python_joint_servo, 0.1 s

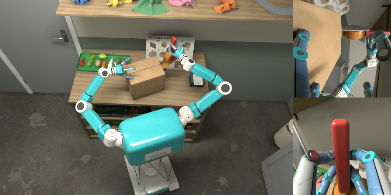R joints 145 102 -109 121 -129 37 35, 526 -339 425, 99 17 0, 9 -55 -83, 29, tips 0 -21 123, 19 0 122, 0 21 122, -20 0 122. L joints 85 46 -44 86 -50 48 6, 521 -8 297, 5 -98 -20, 70 -11 70, 126, tips 0 73 123, 75 0 122, 0 -75 122, -72 0 123. Torso joints 321. Base. Camera -584 243 1642, 51 -17 -84, -32 -95 0
right.servo_j([2.523, 1.783, -1.894, 2.107, -2.251, 0.651, 0.613])
right.gripper.move(0.029)
right.move_thumb(0.000, -0.021, 0.123)
right.move_index(0.019, 0.000, 0.122)
right.move_middle(0.000, 0.021, 0.122)
right.move_ring(-0.020, 0.000, 0.122)
left.servo_j([1.487, 0.800, -0.777, 1.506, -0.875, 0.830, 0.113])
left.gripper.move(0.126)
left.move_thumb(0.000, 0.073, 0.123)
left.move_index(0.075, 0.000, 0.122)
left.move_middle(0.000, -0.075, 0.122)
left.move_ring(-0.072, 0.000, 0.123)
torso.move(0.321)
base.move(0.000, 0.000, 0.000)

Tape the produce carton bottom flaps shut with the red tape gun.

right.servo_j([2.545, 1.765, -1.882, 2.070, -2.190, 0.655, 0.593])
right.gripper.move(0.013)
right.move_thumb(0.000, 0.007, 0.106)
right.move_index(-0.017, 0.003, 0.097)
right.move_middle(-0.002, -0.021, 0.082)
right.move_ring(0.021, 0.002, 0.081)
left.servo_j([1.479, 0.796, -0.780, 1.505, -0.876, 0.830, 0.111])
left.move_index(0.084, 0.000, 0.118)
left.move_middle(0.000, -0.083, 0.118)
base.move(0.000, 0.000, -0.001)
